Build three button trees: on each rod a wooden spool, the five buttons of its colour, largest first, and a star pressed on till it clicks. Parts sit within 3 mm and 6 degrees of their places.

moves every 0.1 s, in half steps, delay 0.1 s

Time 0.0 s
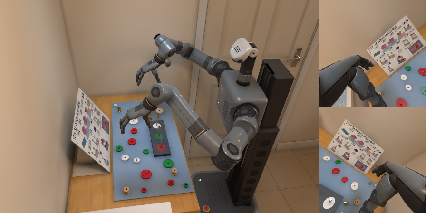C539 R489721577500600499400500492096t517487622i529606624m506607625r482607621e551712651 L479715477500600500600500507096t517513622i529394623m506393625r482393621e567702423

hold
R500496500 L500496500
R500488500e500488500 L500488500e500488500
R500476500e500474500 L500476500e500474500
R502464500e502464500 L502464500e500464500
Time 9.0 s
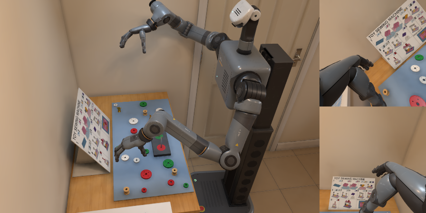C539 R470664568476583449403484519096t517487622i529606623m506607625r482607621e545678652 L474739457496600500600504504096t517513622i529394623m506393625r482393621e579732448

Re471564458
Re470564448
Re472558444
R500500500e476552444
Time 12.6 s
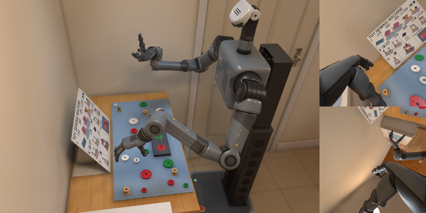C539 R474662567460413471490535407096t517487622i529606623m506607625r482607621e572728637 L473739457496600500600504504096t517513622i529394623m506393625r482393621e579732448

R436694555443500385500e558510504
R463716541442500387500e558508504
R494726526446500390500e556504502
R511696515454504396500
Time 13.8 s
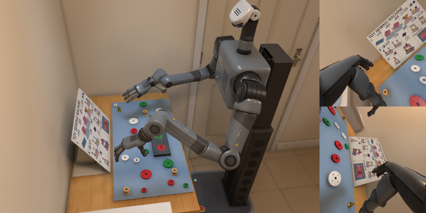C539 R466761589440580508443464426096t517487622i529606623m506607625r482607621e591735631 L474738457496600500600504504096t517513622i529394623m506393625r482393621e579732448

R535542509481528454500e501508484
R533534509485526461500e501508486
R531528508486522467500e503506488
R530524506488520471500e503506490
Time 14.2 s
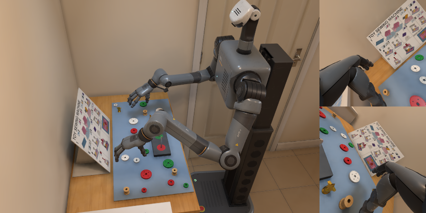C539 R475771591472596504419479446096t517487622i529606623m506607625r482607621e592737628 L473739457496600500600504504096t517513622i529394623m506393625r482393621e579732448

R526518504492518475500e501504492
R520514502493514481500
R512508501495508488500
R508504501499504492500
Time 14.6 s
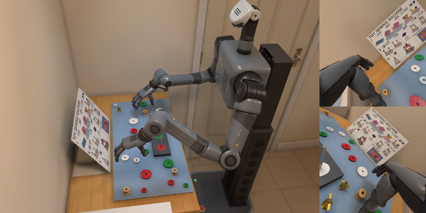C539 R481776592491600498409491458096t517487622i529606623m506607625r482607621e593738626 L474739457496600500600504504096t517513622i529394623m506393625r482393621e579732448

hold
R500500500500500500500
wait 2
L500502500t500499500i500501500m500502500r500502500
L498506498t500493502i499507501m500507500r501507500
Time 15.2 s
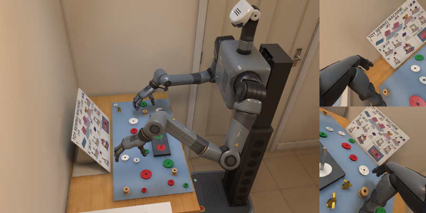C539 R482777592495600498408494460096t517487622i529606623m506607625r482607621e592738626 L474739457496600500600504504096t517513622i529394623m506393625r482393621e579732448

L498510496t500489501i499512501m500512500r501512500
L498514494t500486501i499514501m500512500r501512500
L497520492t500488500i499512500m500512500r501512500
L495526490t500488500i499511500m500512500r501512500
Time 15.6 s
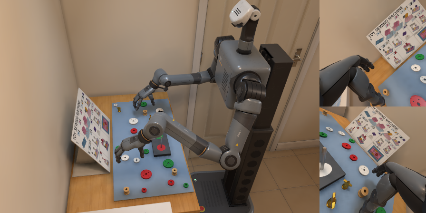C539 R482777592495600498408494460096t517487622i529606623m506607625r482607621e592738626 L473741456496600500600504503079t517501624i528407625m506405625r483405621e579732448

L493532489500502502500t500487500i499511500m500512500r501512500
L491534487t500487500i499512500m500512500r501512500
L491538485t500489500i499510500m500511500r501510500
L491540483t500498500i500502500m500501500
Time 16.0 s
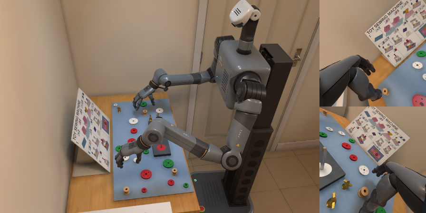C539 R482777592494600498408494460096t517487622i529606623m506607625r482607621e592738626 L471747454495600500600505503049t517486624i526421625m506420625r484420621e581733448

L491540483t500502500i500502500m500501500r500502500
L491540483t500498500m500503500r500501500
L493542485500500502500i500503500m500503500r500501500
L493542485t500498500i500501500
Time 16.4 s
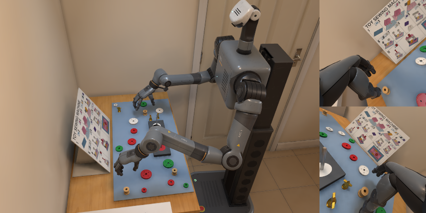C539 R482777592494600498408494460096t517487622i529606623m506607625r482607621e592738626 L469756450496600500600504503041t517483624i526426625m506424625r485426621e581733448

L491542485t500498500i500502500m500501500
L491540487500502502500t500499500i500499500
L493540487i500499500
L495542488i500499500
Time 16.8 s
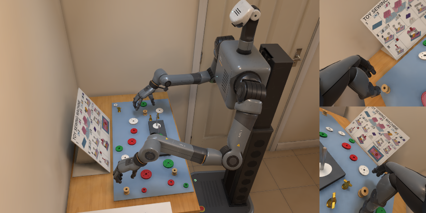C539 R482777592494600498408494460096t517487622i529606623m506607625r482607621e592738626 L467766447494600500600506502036t517480624i526428625m506427625r485427621e582734449

L495538492
L496532494
L498528496
L498524498
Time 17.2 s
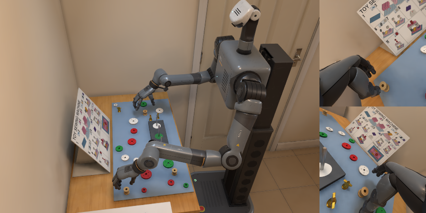C539 R482777592494600498408494460096t517487622i529606623m506607625r482607621e592738626 L466774445494600500600506502036t517480624i526427625m506427625r485427621e582734450

L500518498
L500512498
L500508500
L500506502
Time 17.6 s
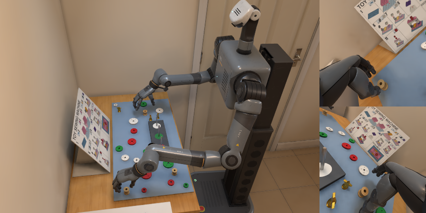C539 R482777592495600498408494460096t517487622i529606623m506607625r482607621e592738626 L466779444494600500600506502036t517480624i526427625m506427625r485427621e582734451

hold
hold
hold
L502516502
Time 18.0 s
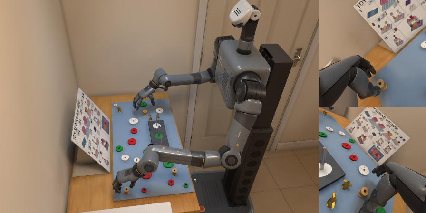C539 R482777592495600498408494460096t517487622i529606623m506607625r482607621e592738626 L466779444494600500600506502036t517480624i526427625m506427625r485427621e581734451

L502532506
L502540506
L500540502t500497500i500504500m500503500r500503500
L500530500t500495500i499506500m500505500r500505500
